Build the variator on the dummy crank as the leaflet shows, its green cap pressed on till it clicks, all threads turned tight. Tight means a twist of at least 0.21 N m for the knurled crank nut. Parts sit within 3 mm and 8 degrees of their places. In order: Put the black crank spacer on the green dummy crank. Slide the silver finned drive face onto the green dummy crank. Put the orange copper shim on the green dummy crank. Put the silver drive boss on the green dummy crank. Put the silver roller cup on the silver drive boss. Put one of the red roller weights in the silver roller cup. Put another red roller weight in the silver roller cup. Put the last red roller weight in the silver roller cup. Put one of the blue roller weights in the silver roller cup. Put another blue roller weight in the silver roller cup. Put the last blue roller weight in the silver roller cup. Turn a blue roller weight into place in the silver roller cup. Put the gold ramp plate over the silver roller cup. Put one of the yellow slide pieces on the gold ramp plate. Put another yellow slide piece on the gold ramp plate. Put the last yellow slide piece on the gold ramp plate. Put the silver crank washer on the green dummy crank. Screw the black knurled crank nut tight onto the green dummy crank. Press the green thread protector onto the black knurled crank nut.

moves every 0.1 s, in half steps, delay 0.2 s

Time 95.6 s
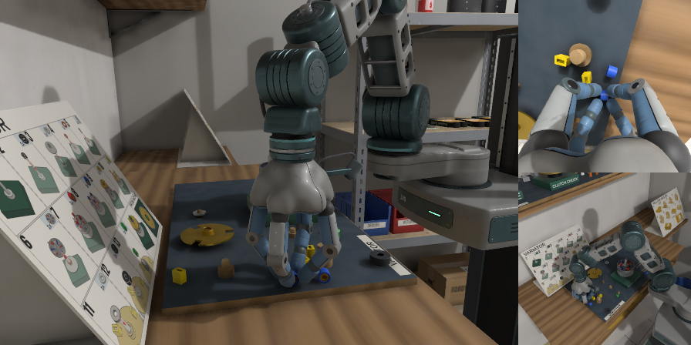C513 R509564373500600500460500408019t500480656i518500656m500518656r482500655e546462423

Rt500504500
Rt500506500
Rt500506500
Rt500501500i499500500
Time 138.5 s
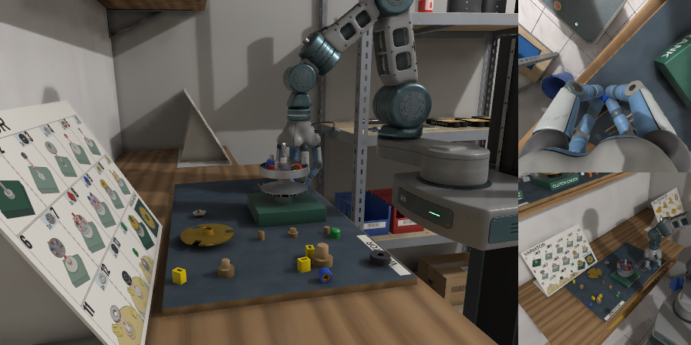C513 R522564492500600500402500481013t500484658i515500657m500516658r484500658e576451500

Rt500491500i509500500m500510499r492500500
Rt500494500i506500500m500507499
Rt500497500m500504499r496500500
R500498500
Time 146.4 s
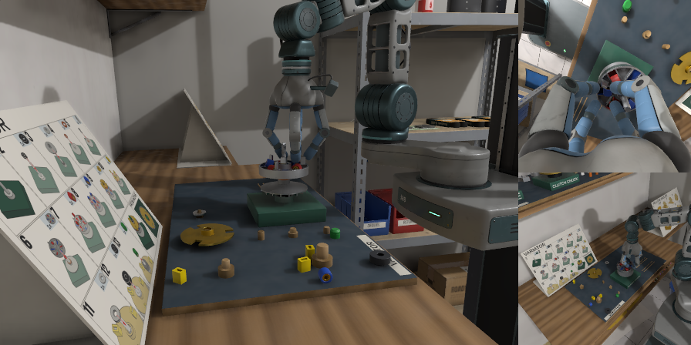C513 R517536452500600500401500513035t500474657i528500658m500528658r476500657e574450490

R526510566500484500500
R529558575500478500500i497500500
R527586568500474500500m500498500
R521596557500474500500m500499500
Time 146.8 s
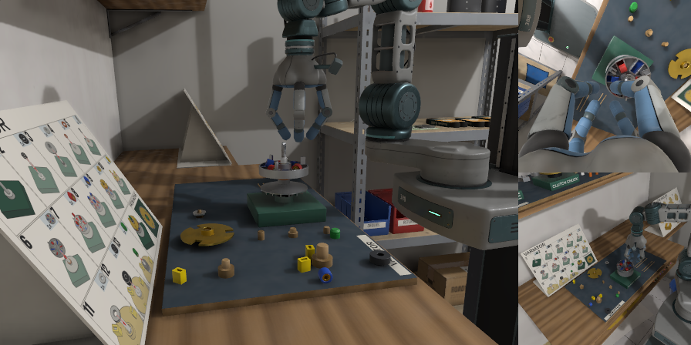C513 R519528459499600500400499507032t500475657i526500657m500526658r476500657e580450496

R519596554500476500500
R516580544500482500500
R512562530500488500500
R507542517
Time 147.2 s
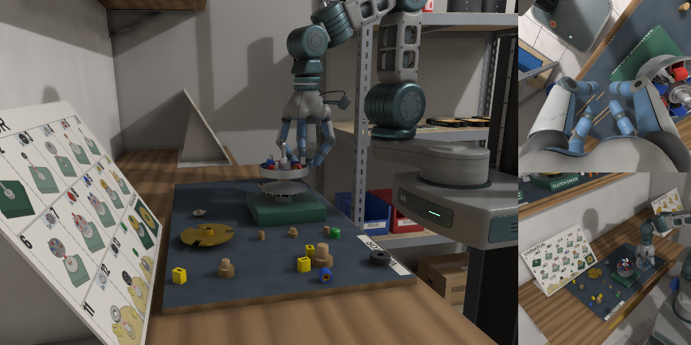C513 R524547472500600500401500488030t500476657i525500658m500524657r476500657e583450499

R502524508
R501510502
R500504500
hold
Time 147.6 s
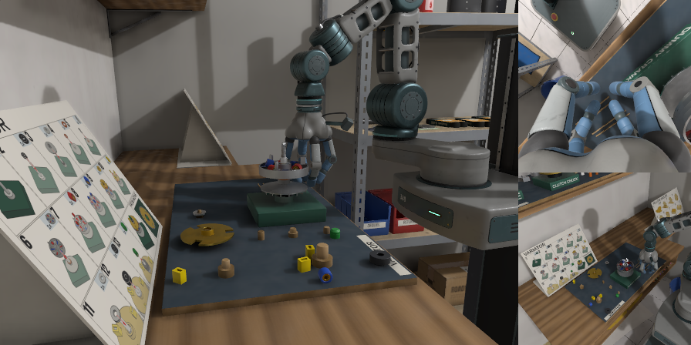C513 R526557477500600500402500482030t500476657i525500658m500524657r476500657e581450499

hold
hold
R500480500
R500458496
R498432476500498500500
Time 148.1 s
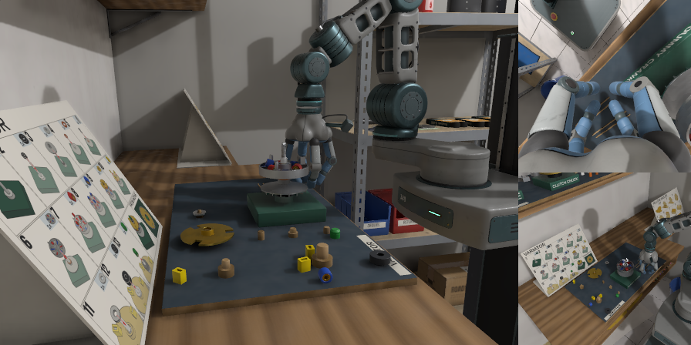C513 R526558477500600500402500483030t500476657i525500658m500524657r476500657e580450498

R497412454
R497404437
R496404429502498499500
R495410418
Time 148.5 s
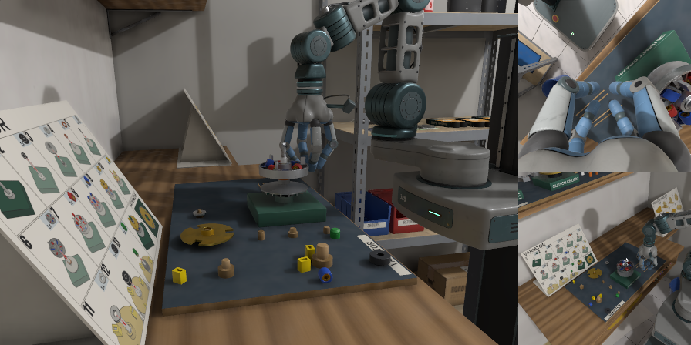C513 R526544472499600500402499482030t500476657i525500658m500524657r476500657e586450500

R495422406499496498500
R494462393
R494504384
R494534379500496500500
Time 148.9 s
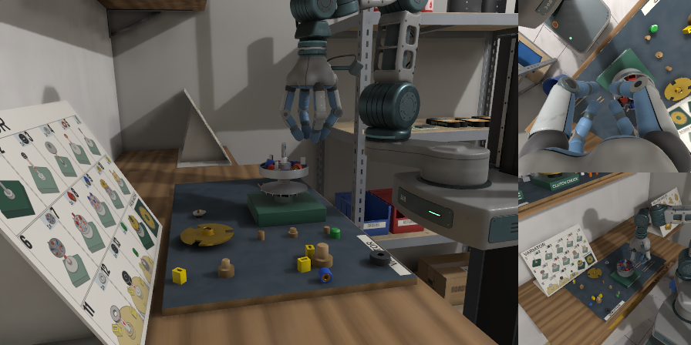C513 R525527458499600500402499481030t500476657i525500658m500524657r476500657e583450498

R493546382500496500500
R495550386
R495552386498496501500
R494550384
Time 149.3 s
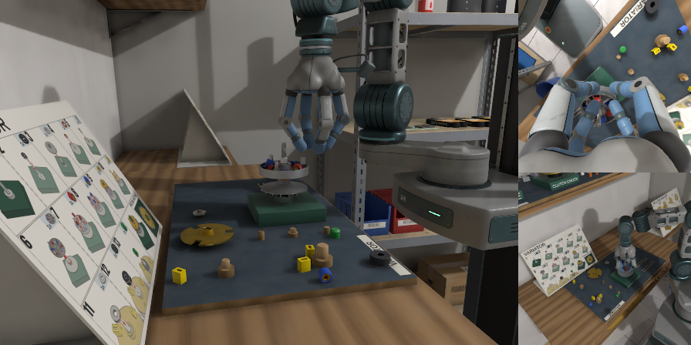C513 R523530431500600501402500478030t500476657i525500658m500524657r476500657e570450484

R493550387e454522407
R493552387498498501500e456530403
R493552387497496499500e460534401
R494552388
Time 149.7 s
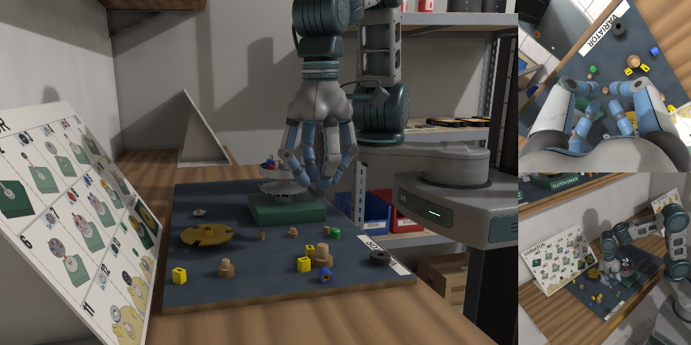C513 R522541407500600501403500477030t500476657i525500658m500524657r476500657e559453464

R495550395498498501500
R497544417
R496538440
R496528468
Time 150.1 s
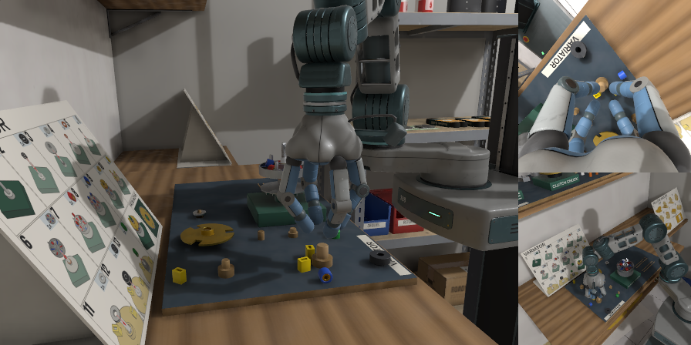C513 R521550386501600501403501475030t500476657i525500658m500524657r476500657e551460443

R498518488
R499508498
hold
hold
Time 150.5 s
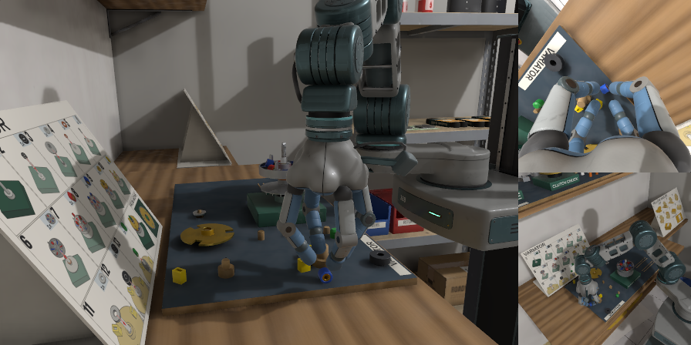C513 R521558375500600501403500475030t500476657i525500658m500524657r476500657e549464434

R500500500
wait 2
R500514500500504500500
R500526500500506500500
R500528500
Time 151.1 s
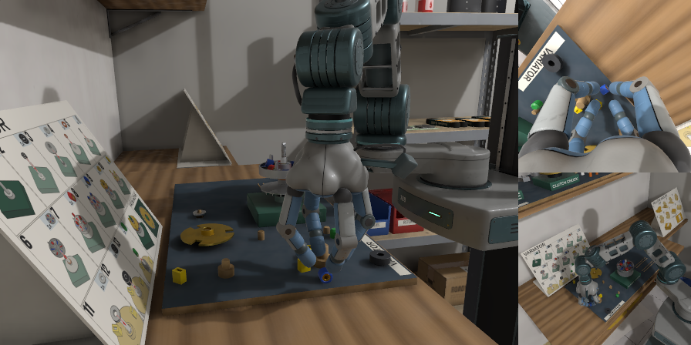C513 R520558375500600500403500475030t500476657i525500658m500524657r476500657e549464434

R500524500500502500500
hold
R500504500
hold
